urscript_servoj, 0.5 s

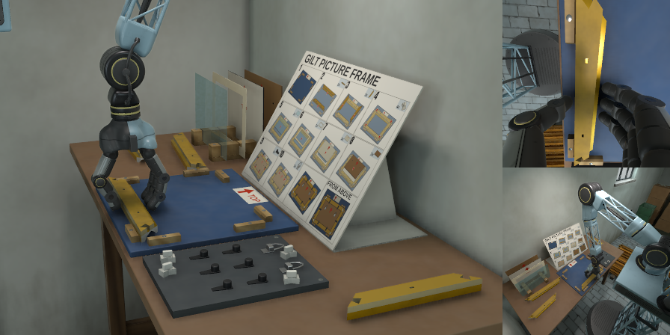R joints 3 67 3 137 6 -25 -3, 395 -1 30, 2 -1 -100, 100 -8 2, 49, tips 0 -37 176, 30 36 178, 0 36 178, -30 36 178. Torso joints 820. Base. Camera 26 -1308 538, 42 85 -31, 90 -45 0
servoj([0.0498, 1.1627, 0.0444, 2.3934, 0.1078, -0.4349, -0.0479])
rq_move(173)
set_thumb([0.000, -0.037, 0.176])
set_index([0.030, 0.036, 0.178])
set_middle([0.000, 0.036, 0.178])
set_ring([-0.030, 0.036, 0.178])
set_torso([0.820])
set_base([0.000, 0.000, 0.0000])

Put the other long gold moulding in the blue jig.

servoj([-0.1049, 1.0280, 0.0704, 2.3628, 0.2429, -0.2876, 0.0095])
rq_move(170)
set_thumb([0.000, -0.038, 0.176])
set_index([0.030, 0.035, 0.178])
set_middle([0.000, 0.037, 0.178])
set_base([0.000, 0.000, -0.0002])
